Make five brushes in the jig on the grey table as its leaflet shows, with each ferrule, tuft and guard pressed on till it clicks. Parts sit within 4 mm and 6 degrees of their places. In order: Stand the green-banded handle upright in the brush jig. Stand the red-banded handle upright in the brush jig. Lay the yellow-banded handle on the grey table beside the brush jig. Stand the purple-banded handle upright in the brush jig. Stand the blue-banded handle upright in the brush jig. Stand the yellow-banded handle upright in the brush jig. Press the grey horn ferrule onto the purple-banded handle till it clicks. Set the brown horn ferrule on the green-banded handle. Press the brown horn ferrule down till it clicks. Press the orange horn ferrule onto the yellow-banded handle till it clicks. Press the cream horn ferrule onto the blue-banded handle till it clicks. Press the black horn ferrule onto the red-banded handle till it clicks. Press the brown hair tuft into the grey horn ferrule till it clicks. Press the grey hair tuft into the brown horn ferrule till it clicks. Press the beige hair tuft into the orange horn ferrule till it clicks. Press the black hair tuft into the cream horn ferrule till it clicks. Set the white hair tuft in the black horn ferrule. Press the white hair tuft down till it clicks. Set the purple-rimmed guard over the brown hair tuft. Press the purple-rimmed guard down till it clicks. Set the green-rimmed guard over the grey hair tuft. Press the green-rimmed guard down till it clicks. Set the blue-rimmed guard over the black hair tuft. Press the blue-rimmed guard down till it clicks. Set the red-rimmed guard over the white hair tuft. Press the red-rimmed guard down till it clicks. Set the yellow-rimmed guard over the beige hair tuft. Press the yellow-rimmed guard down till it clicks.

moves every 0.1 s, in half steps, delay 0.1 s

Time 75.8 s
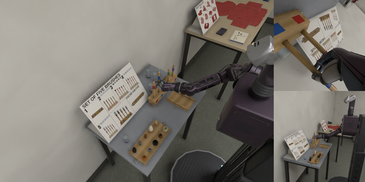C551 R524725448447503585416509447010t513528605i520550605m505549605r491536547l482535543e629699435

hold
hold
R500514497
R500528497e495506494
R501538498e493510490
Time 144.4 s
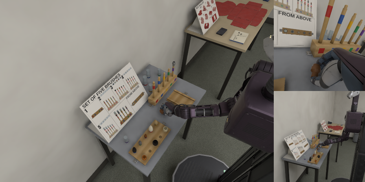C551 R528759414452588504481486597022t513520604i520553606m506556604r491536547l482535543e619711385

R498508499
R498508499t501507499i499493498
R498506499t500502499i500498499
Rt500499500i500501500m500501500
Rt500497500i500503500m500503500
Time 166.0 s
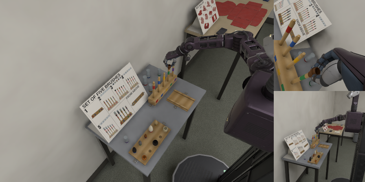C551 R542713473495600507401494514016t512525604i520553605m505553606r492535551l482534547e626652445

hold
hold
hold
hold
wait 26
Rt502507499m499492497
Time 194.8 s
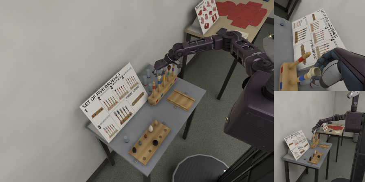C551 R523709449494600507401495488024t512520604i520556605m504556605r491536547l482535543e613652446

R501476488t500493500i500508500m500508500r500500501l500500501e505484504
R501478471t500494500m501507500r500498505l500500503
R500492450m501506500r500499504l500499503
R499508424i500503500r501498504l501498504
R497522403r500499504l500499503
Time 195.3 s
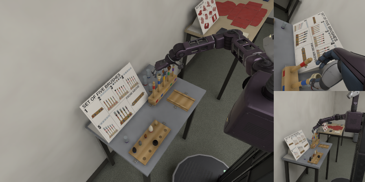C551 R523707441494600507401495488037t512514604i520564605m505564605r491534551l482534546e613650446

R495532392r500499504
R493538388r500501503l500500501
R492544387r500500502l500500501
R489546387r500500501
R487548390498500499500
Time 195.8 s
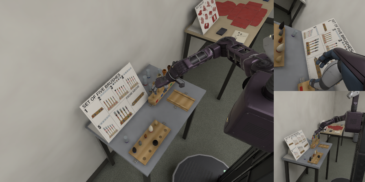C551 R521716413494600507401495488038t512514604i520564605m505564605r492534555l481534549e606661443

R487548390l501500501e451556469
R487552390l501499501
R485552392499500502500l501500501
R484554394l500499501
R483556395
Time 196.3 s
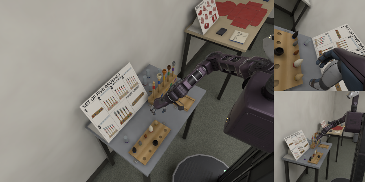C551 R518728389494600505401495488038t512514604i520564605m505564605r491533555l482533550e596674435

R483560395
R482560400e458554429
R481558411
R483556425
R489548447
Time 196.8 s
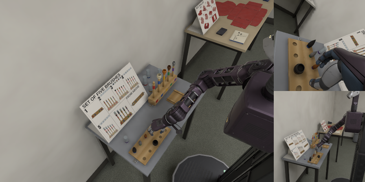C551 R514743365495600505401495488038t512514604i520564605m505564605r491533555l482532550e585689417

R494538468
R495522486
R499508494497500500500
hold
R500500500500500500500
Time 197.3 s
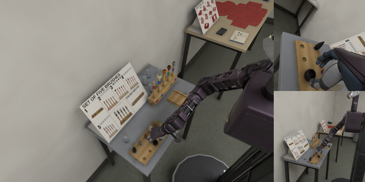C551 R512749360494600505401495488038t512514604i520564605m505564605r491533555l482532550e583694409

hold
hold
R498514499
R497526500
R498530499
R498524499
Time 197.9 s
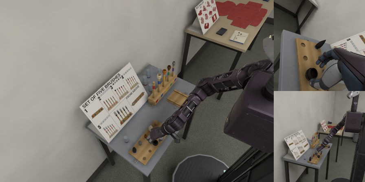C551 R512754360494600505401495488038t512514604i520564605m505564605r491533555l482532550e584695408

R500514497
hold
hold
R500500500t500505500i500495500m500495500
R500502500
Rt500505500i500495500
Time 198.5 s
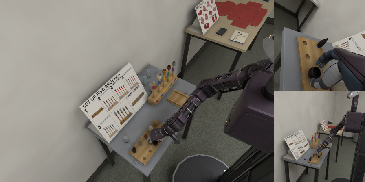C551 R512755360494600505401495488034t512516604i520562605m505562605r491533555l482532550e584695407

Rt500504500i500495500m500495500
Rt500504500i500495500m500495500
Rt500504500i500495500
Rt500501500i500499500m501500500
Rt501508498i499497499m500497499r500500499l501500499
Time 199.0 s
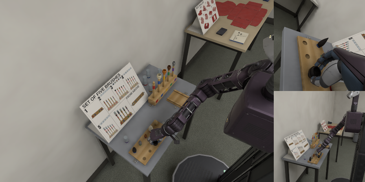C551 R512756360494600505401495488025t512519605i520556606m505557605r491533555l482532550e584695407

Rt502516495i499493497m500493497r500500498l501500498
Rt502522493i498490497m499490496r500500497
R498498499t502520494l501500498
R498488499i498489497m500489495r500500498l501500498
R500474500r500500498l501500498e494488515
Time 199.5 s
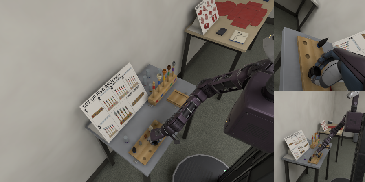C551 R512755360495600505401495488022t513522604i520556605m505557605r492533553l483533548e584695407

R502462511r500500498l500500498
R503456527
R500446550t502520494i499490497m499489496r500500498l500500498
R501440566
R500434580
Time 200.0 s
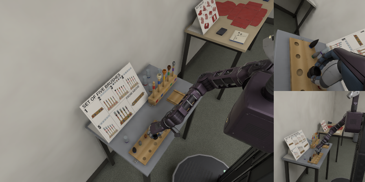C551 R512743369494600505401495488022t513522604i520555605m505557605r492533550l482533545e585689418

R501434586r500501498l500501499
R502434591e523436567
R503436590e525432563
R502438591
R502438591
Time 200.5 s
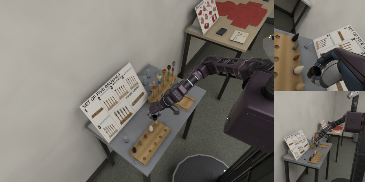C551 R513727392494600505401495488022t513522604i520555605m505557605r492534548l482534544e591673433

R502438591r500501499l500501499
R502438591
R502442591
R503442594
R501444596
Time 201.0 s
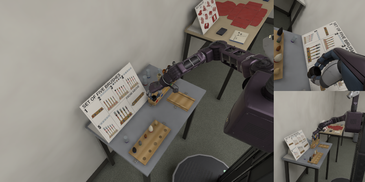C551 R513712416494600505401495488022t513522604i520555605m505557605r492535547l482535543e600659443

R503448594r499501499l500501500
R501456586
R502466574
R502484554
R501500533
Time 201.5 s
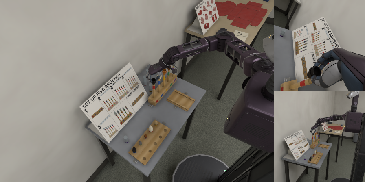C551 R514702435494600505401495488022t513522604i520555605m505557605r491536547l481535543e604651445

R501506516
hold
hold
hold
R503500492502500501500
R506504489502500504500
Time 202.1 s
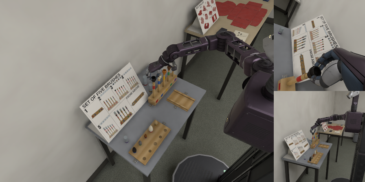C551 R514703438494600505401495488022t513522604i520555605m505557605r491536547l481535543e605651446

R504510491
R501514496502500501500
R500510497
hold
Rt501520494m500488495
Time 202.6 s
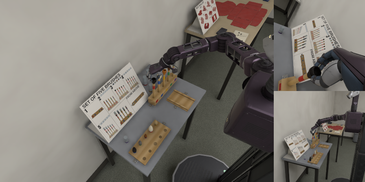C551 R514706437493600506401493488022t513522604i520555605m505557605r491536547l481535543e606652445

hold
hold
R500502497t502523492i498489497m500487494
R500508497t502524492m500486494
R500516497e496502499
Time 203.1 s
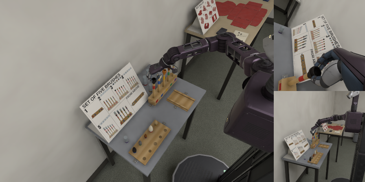C551 R514706437493600506401493488022t512522604i520555605m505557605r491536547l481535543e606653445

R501520498t503524492e498502499
R502526497
R502532497
R501534498t505524491i498488496m499487495
R502530501
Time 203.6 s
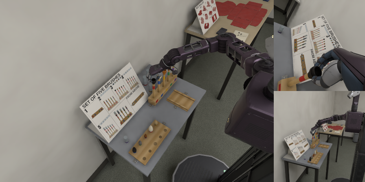C551 R514707437491599507401491488021t510523604i520555605m505557605r491536547l481535543e605653445

R502518501
R502504501
R500494500
R500486497
R500484497
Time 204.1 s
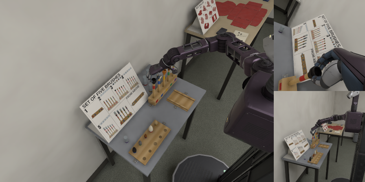C551 R514707438493600506401493488021t511522604i520555605m504557605r491536547l481535543e605652445

hold
Rt502524492m500488495
hold
hold
hold
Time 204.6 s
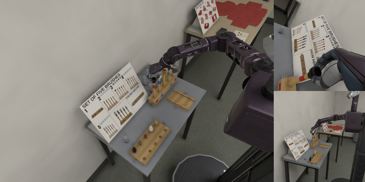C551 R514705438492600506401493488021t510522604i520554605m504557605r491536547l481535543e605652446

hold
hold
hold
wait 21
Rt502524492i499489497
hold
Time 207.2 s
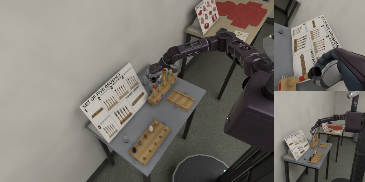C551 R514705438492600506401493488021t510522604i520554605m504557605r491536547l481535543e605652446

hold
hold
R501504496
R501508496t503519494i498493497m500490496
R500508497t501506499i499498499m500496499
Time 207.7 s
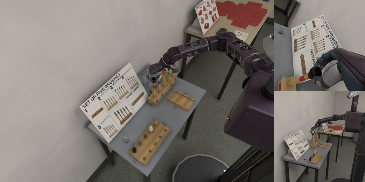C551 R514706437492600506401493488021t508522604i521554605m505557606r491536547l481535543e605652445

Rt500499500i500501500m500501500
R501500498t500497500i501503500m500503500
Rt500495500i500505500m500506500
R502490497t503493500i500510500m500508500r500500503l501498502
R501482496t503495500i499507500m500504499r500499503l500499502
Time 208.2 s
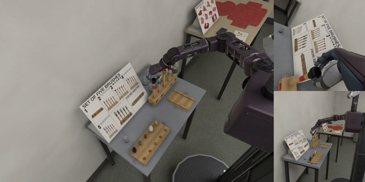C551 R514707438493600506401493488029t508518604i521558605m505561606r491536547l481535543e605652445

R501482496t503497500r500498506l500499504
Rt502500500m500499500r500500504l500499502
Rr500500503l501498503
Rr500500503l501499503
Rr500500502l501499502
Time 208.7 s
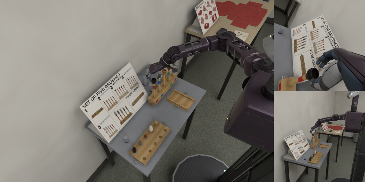C551 R514704437493600506401493488037t512515604i520564605m505564605r491534553l482533548e606651446

Rt501499501i500501501
Rt501494501i499507501m500492496
Rt501485501i496516501m499480483
Rt500479500i495521499m500474467l500500501
Rt500480498i494518497m501481462r500499501
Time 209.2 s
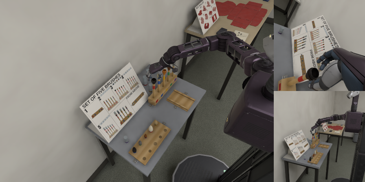C551 R514704437493600506401493488048t513502606i517579607m504544589r491534555l482532549e606651446

Rm501491476
Rm501499488
Rm500500496
hold
R500498493t500511501i499488500
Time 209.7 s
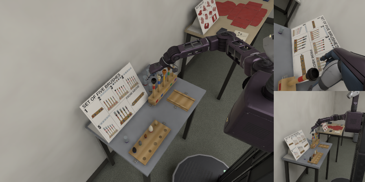C551 R514704437493600506401493488059t513489603i513586605m505536563r491534556l482532550e606651446

R499496484
R496500472498500499500t500515501i500489500
R491508458t500512500i500491499
R488522446t500512500i500488500
R484532434500500497500t500512500i500488500
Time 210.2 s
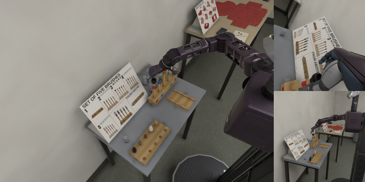C551 R513705431493600505401494488035t513506605i513570605m505536562r491534556l482532550e604652445

R483540425t500511500i500489500
R480542420497500498500t500509500i500495500e460530483
R481546419t500504500
R480544420498500499500t500504499i501492499m500500499r500500499l500501500
R482546420500500497500t500503500i500498500m500501500r501500500
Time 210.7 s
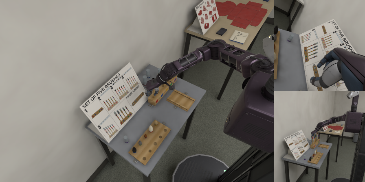C551 R509716413495600504401496488016t513519605i513559605m505536562r491534556l482532550e595660441

R480546420500500497500t500508498i501492498r500500499
R481546421498500499500t500501500i500502500m500500501r500500501
R480546420497500498500t501507498i501493498m500500499r500500499l501500499
R481546421t500498501i499504501m500500501r500500501l501500500
R480546420500500497500i499503501
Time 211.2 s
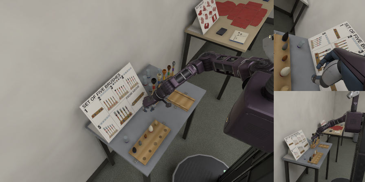C551 R503729392498600502401498488006t513526603i514552604m505537562r492533555l482533549e583673430

R481548421498500499500m500500501e460534450
R482548424498500499500e462532447
R484546434498500499500t500499500
R486542445
R490536460498500499500
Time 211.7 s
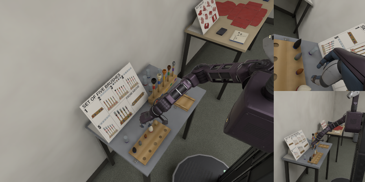C551 R499740375500600500401500488012t513522604i513557605m505537563r492533556l483533550e576680419

R493528475
R498520486
hold
hold
hold
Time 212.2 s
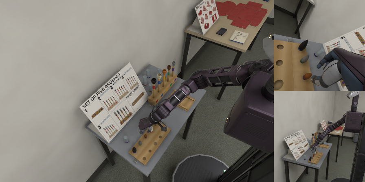C551 R498745371500600500401500488012t513522604i513557605m505537563r492533556l483533550e574684413

hold
hold
R500500500
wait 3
R500514497
R500530497
R501542496
R500542497
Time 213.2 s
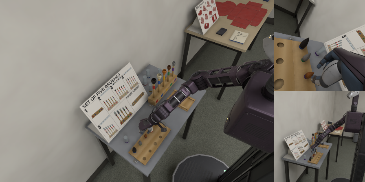C551 R498750371500600500401500488012t513522604i513557605m505537563r492533556l483533550e574686411

R500532497
R501522498
R501510498
R500504497
R500500497
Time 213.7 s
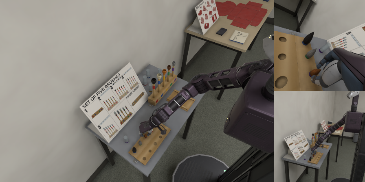C551 R498755371500600500401500488012t513522604i513557605m505537563r492533556l483533550e574688409

Rt500505500i500495500
hold
R501500498i500495500
Rt500504500i501495500
Rt500504500i501495500
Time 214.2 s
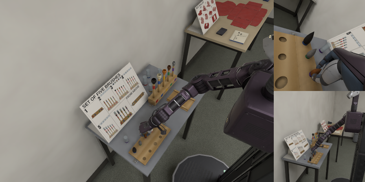C551 R498755371500600500401500488006t513526604i513552605m505537563r492533556l483533550e574688409

Rt500500499i500498500
Rt500505498i500495498m500500499r500500499
Rt501510497i502490496m500500497r500500497l500500498
Rt501513496i502488495
R500486497m500500497
